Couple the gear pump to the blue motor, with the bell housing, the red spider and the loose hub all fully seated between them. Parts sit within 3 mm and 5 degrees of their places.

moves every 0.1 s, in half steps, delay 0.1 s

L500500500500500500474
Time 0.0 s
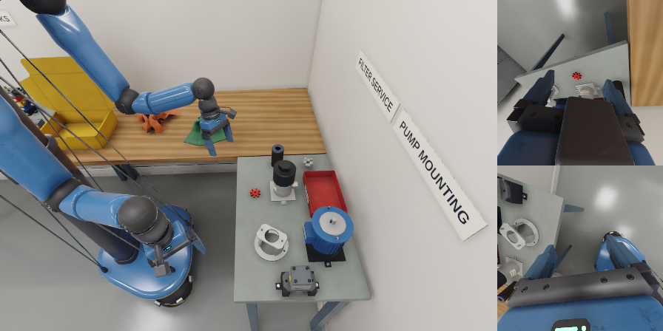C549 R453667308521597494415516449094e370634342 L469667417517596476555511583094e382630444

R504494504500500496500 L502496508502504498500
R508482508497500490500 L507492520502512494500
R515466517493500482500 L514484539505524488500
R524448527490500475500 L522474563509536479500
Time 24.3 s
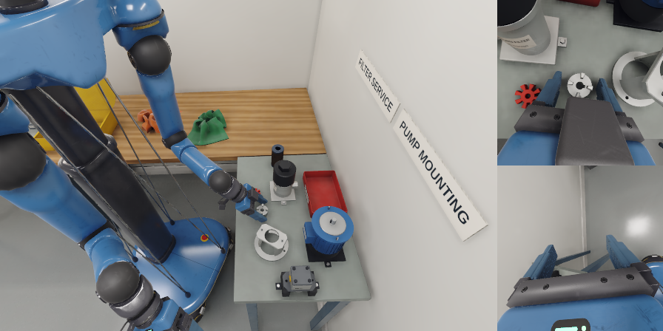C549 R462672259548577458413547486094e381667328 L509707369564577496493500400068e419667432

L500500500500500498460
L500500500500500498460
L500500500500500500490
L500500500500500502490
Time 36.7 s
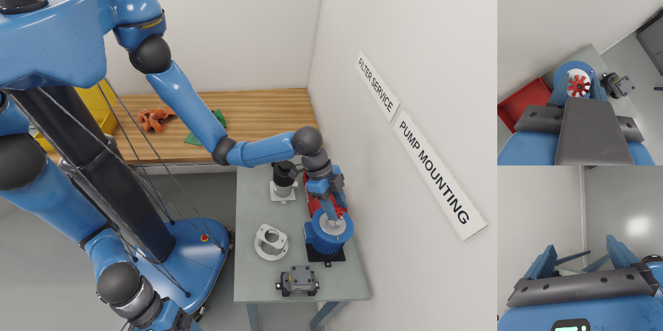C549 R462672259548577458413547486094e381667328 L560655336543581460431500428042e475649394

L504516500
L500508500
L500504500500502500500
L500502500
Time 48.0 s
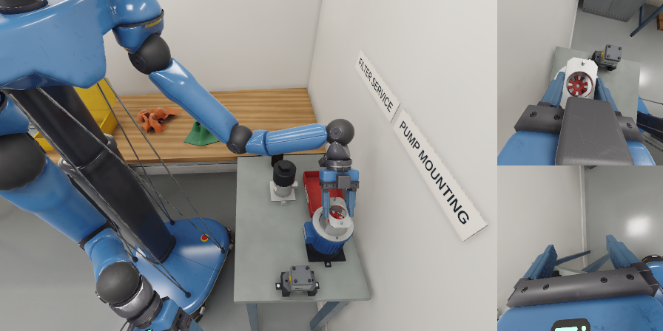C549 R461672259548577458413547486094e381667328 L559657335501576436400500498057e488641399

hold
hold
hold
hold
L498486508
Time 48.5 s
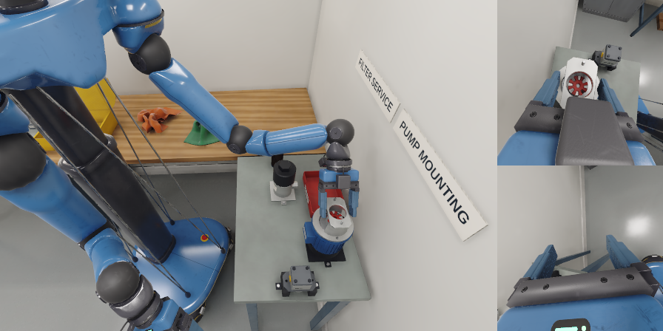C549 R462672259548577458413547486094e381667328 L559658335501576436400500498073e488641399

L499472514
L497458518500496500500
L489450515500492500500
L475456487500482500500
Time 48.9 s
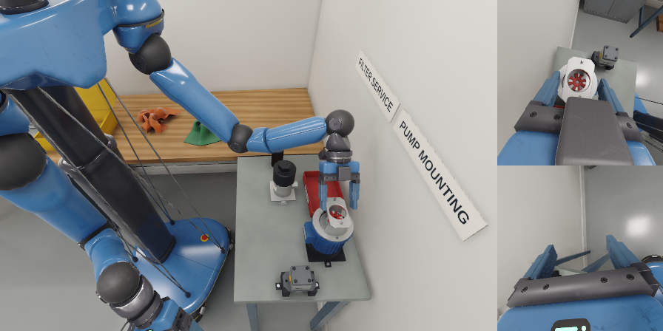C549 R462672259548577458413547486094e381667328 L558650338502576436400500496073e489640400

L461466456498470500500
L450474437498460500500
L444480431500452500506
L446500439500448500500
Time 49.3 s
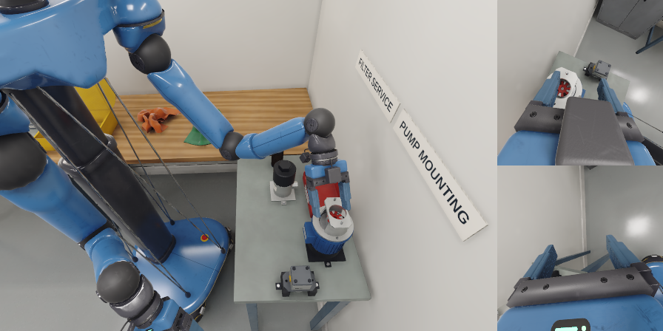C549 R462672259548577458413547486094e381667328 L549643329519576438404500471073e482645396

L453522449498446500500
L459538458498446500500
L462546466498446500500
L462550468500446498500
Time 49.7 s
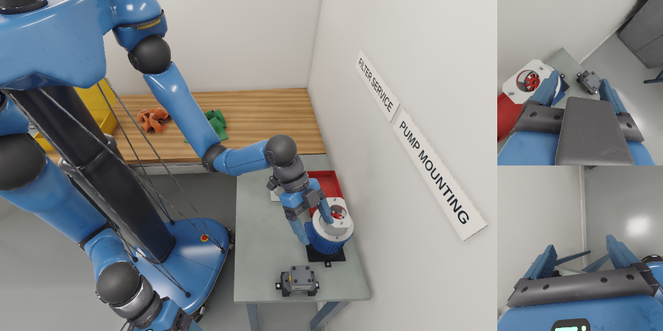C549 R462672259548577458413547486094e381667328 L539649318543576451425499434079e468652389

L462550468500446498500
L460550468500446498500
L460552470500446500500
L460550470498446500500
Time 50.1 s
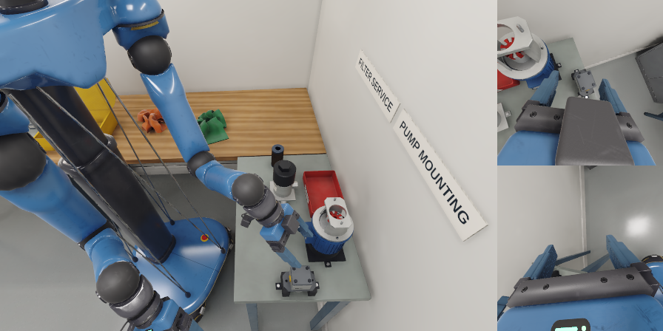C549 R462672259548577458413547486094e381667328 L530661310560575472458500409079e456655385

L460548470498446498500
L464544474500454500500
L473538480500464500500
L489534489500478500500
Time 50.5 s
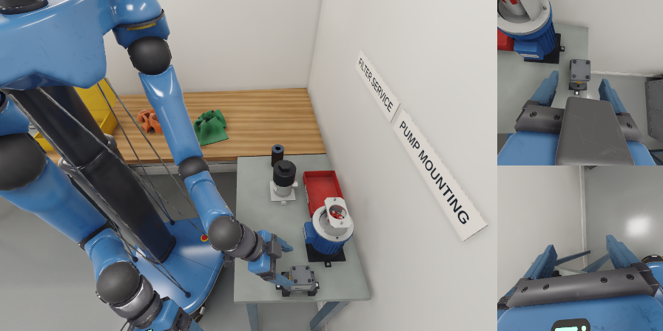C549 R462672259548577458413547486094e381667328 L522671304567575496494500400079e450652376

L502530498500490500500
L506520500
L504510500
hold
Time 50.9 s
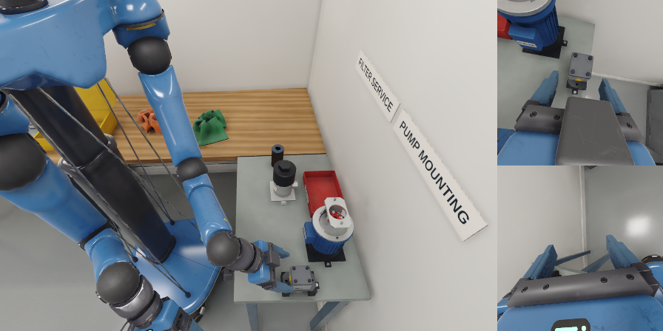C549 R462672259548577458413547486094e381667328 L522677303567574501502500400079e450650373

hold
hold
L508508502
L516520501
L528534500
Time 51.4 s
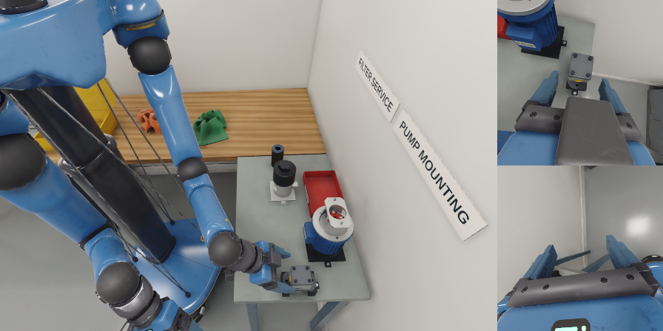C549 R461672259548577458413547486094e381667328 L523678303567574501502500400079e450650373

L538542500
L538542500
L532536500
L524524501
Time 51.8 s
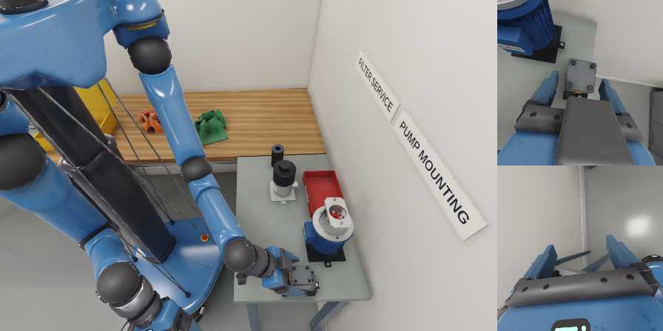C549 R462672259548577458413547486094e381667328 L531687303567574501502500400079e454649373

L516516501
L508508502
L502502500
hold
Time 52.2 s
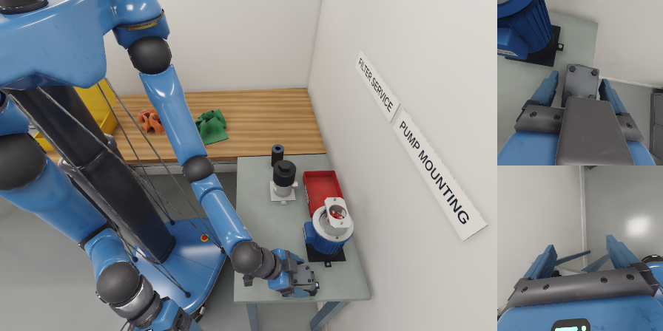C549 R462672259548577458413547486094e381667328 L534691303567574501502500400079e456648372

L498500500500500500460
L500498500500500500460
L500498500500500500460
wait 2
L500500500500500500460
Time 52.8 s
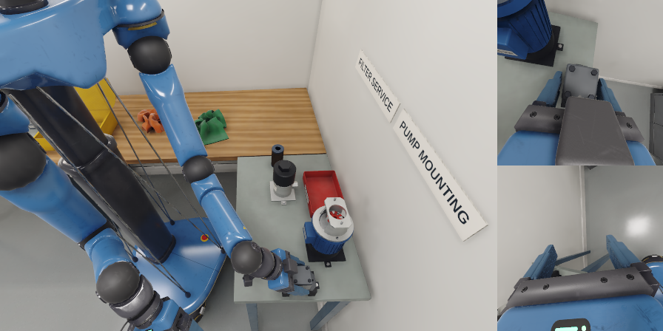C549 R462672259548577458413547486094e381667328 L534690303567574501502500400060e456647372

L500500500500500500460
L500500500500500500490
L500500500500500500490
L500500500500500500490
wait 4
L500486500
L500468500
L502436498
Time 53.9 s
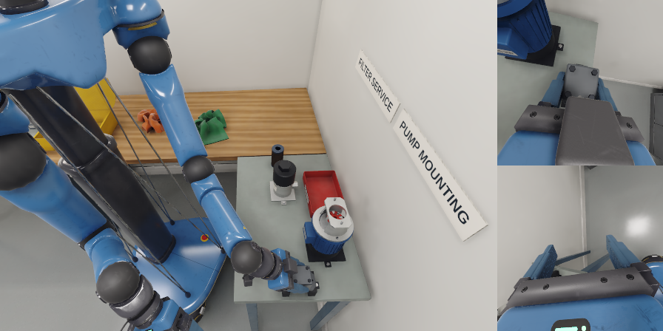C549 R462672259548577458413547486094e381667328 L534690303566575501502500400056e456648372

L500412500500504498500
L500392502500522498500
L502386502498540498500
L506384504498548498500
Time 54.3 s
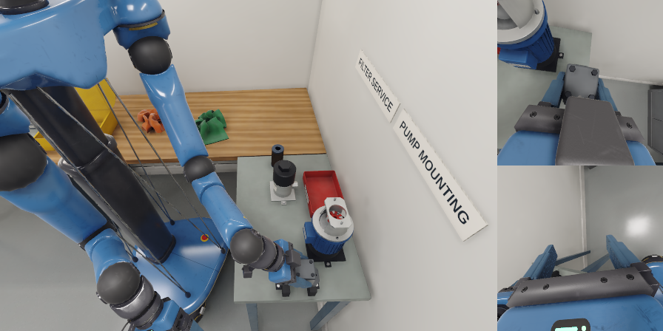C549 R462672258548577458413547486094e381667328 L535674303566575497494501400056e456648373

L508386506500552498500
L508384504500554498500
L508386506498554496500
L513396515498556496500
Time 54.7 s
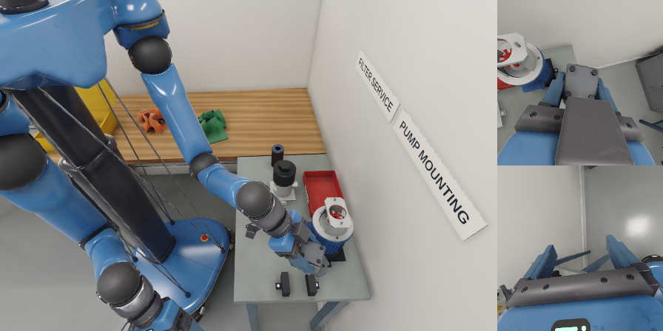C549 R462672259548577458413547486094e381667328 L536650304559576471456500410056e461648376

L517410525498556498500
L526428537498554498500
L535444548500554498500
L544462562500554498500
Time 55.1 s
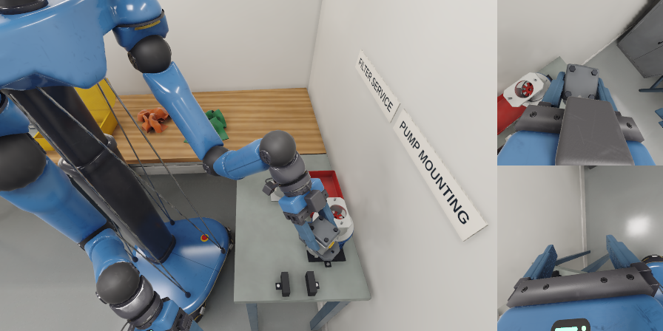C549 R462672258548577458413547486094e381667328 L540632309542575449423499436056e473643379

L550476571498554498500
L555488579498554498500
L555494579498552498500
L544500568498542498500
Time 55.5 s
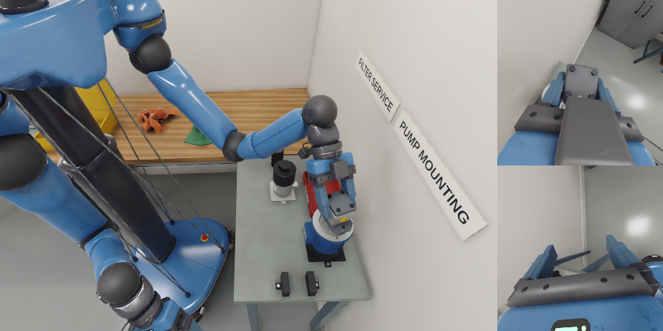C549 R462672259548577458413547486094e381667328 L551628324517575436404499473056e488637390

L531504550500530498500
L516512527500516498500
L503518510500506500500
L496516502
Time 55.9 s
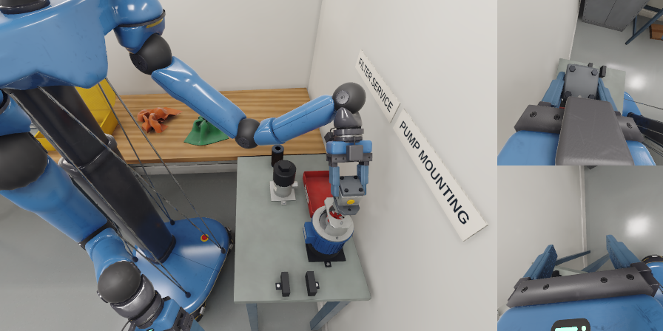C549 R462672259548577458413547486094e381667328 L559631335502574433400500497056e496632397

L498504502
hold
hold
hold
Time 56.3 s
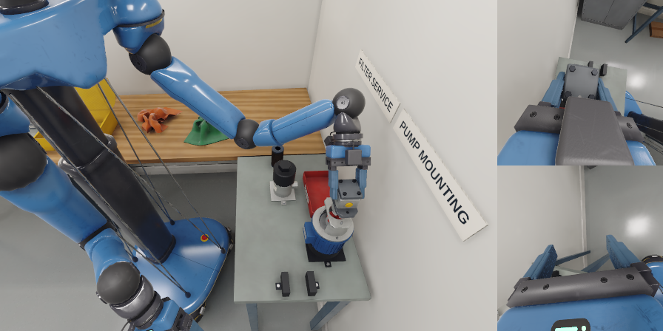C549 R462672259548577458413547486094e381667328 L559634335501575433400499498056e495633397

hold
L496492500498500498500
hold
L496498502
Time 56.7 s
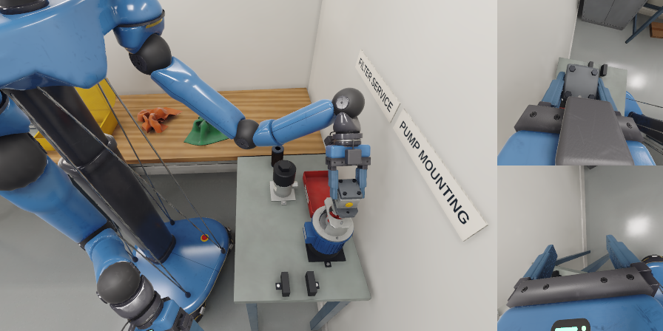C549 R462672259548577458413547486094e381667328 L559634335501574433400500498056e495633398

L496504502
L496512502
L496520502
L496522502
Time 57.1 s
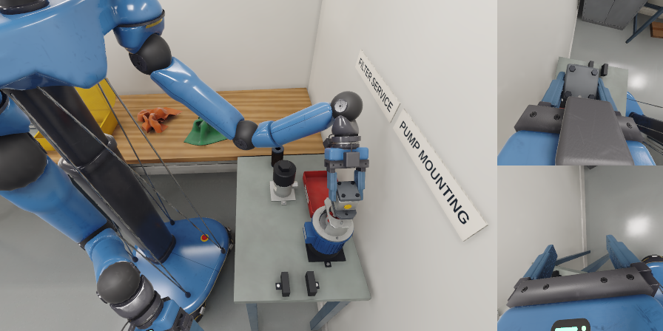C549 R462672259548577458413547486094e381667328 L559637335501574433400500498056e494634398

L498520502
L498520502
L496522502
L496518502
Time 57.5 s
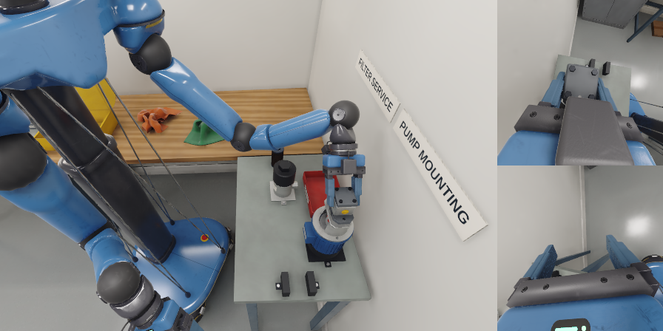C549 R462672259548577458413547486094e381667328 L559644335501574433400500498056e492637399

L498510502
L498504502
L498500502
hold
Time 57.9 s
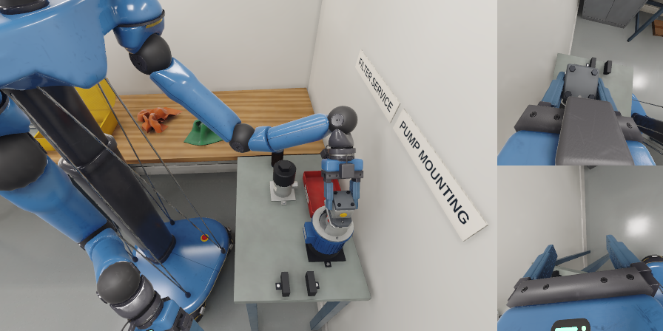C549 R462672259548577458413547486094e381667328 L559647335501574433400500498056e490639399

hold
L498498500
hold
hold
L498500500500500500512
L498498500500500500516
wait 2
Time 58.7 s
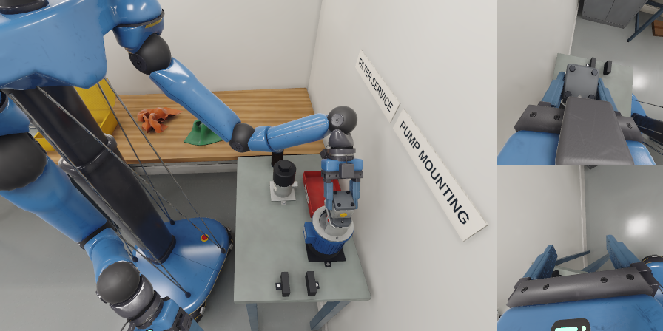C549 R462672259548577458413547486094e381667328 L559647335501574433400500498056e491638399

hold
hold
hold
L500492508
